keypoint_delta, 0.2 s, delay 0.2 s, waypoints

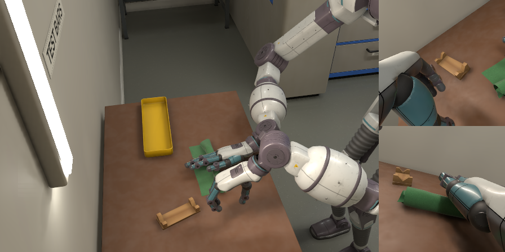R 63 1108 986, -39 84 -37, -91 -42 1, 33, tips 72 128 91, 38 177 120, 4 186 130. L 86 986 791, 0 100 0, 99 0 15, 56, tips 21 -20 154, 30 -96 154, 6 -96 155. Base. Camera 1897, -3 65 76, 100 4 0

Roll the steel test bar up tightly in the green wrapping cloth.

R569490510506502500498498500t500500500i500500500m502503496 L501500500t500500500i500500500m500500500 B500500500
